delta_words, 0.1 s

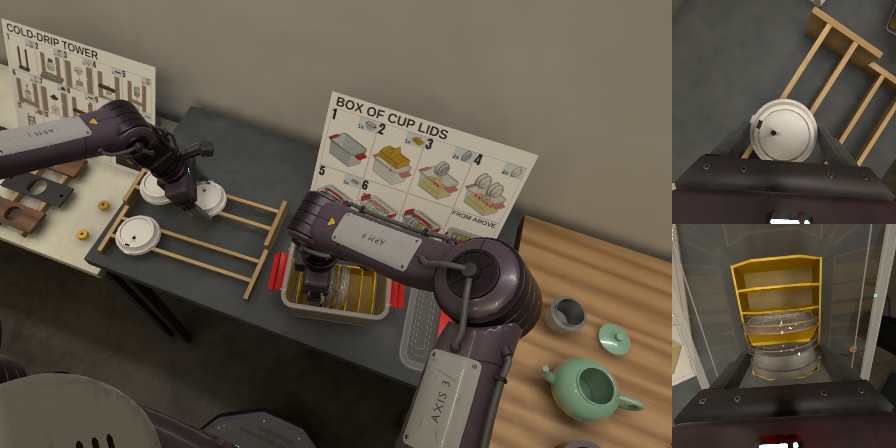R 13 879 341, 0 100 -1, -12 -1 -99, 97. L -247 889 539, 31 95 5, 18 0 -98, 94. Base. Camera 944, 5 88 48, 100 -6 0

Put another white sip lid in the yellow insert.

R up 22 tipaway 0 L right 1 up 13 near 1 tipaway 0 close 3 B500500500
